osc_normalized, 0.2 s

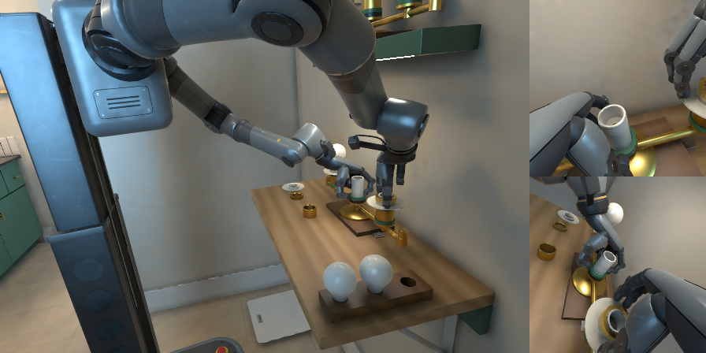R 576 -231 125, 0 0 -100, 59 81 0, 64, tips 16 7 123, 27 87 124, 6 87 125, -13 40 66. L 590 -93 63, -1 -40 -92, -100 -4 3, 25, tips 19 -18 107, 27 -75 109, 6 -45 65, -13 -42 58. Base. Camera 124 -769 421, 27 91 -33, 95 -31 -9

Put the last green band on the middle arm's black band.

[0.000, 0.000, 0.000, 0.000, 0.000, 0.000, -0.33, 0.000, 0.000, 0.000, 0.000, 0.000, 0.000, 0.000, 0.000, 0.000, 0.000, 0.000, 0.000, 0.000, 0.001, -0.003, 0.000, 0.000, 0.000, 0.78, 0.000, 0.000, 0.000, 0.000, 0.000, 0.000, 0.000, 0.000, 0.000, 0.000, 0.000, 0.000, 0.000, 0.000, 0.000]
